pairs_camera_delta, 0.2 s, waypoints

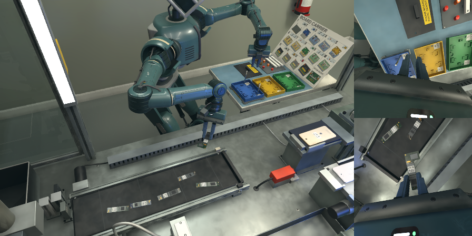R 129 73 1073, -12 90 41, -94 -24 25, 19. L 445 -304 1448, 5 58 81, 99 10 -13, 17. Base. Camera 894, -1 -72 -69

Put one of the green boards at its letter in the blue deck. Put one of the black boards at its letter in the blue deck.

R: position x=+41 y=-32 z=+24 rotation rx=+0.4 ry=-9.4 rz=-9.0 grip=-6 | L: position x=+35 y=-25 z=+36 rotation rx=-1.9 ry=+6.2 rz=+6.6 grip=+3 | base forward=+0 left=+0 turn_left=+0.0
